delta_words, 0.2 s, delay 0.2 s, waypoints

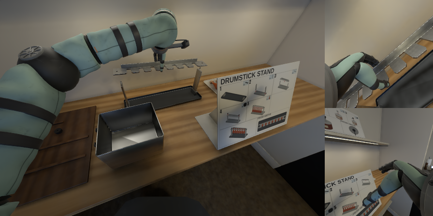R 481 103 152, -31 63 71, 73 -33 60, 81, tips 13 -10 103, 18 89 104, 3 90 105. L -12 233 489, 1 99 12, 30 11 -95, 46, tips 11 -11 104, 18 -69 105, 4 -70 105. Base. Head 0 38. Camera 1344, 0 73 68, 100 0 0

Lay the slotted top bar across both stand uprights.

R up 1 tipaway 0t500500500 L down 4 tipaway 0 close 15t503465489i499524495m500512498 B501499499
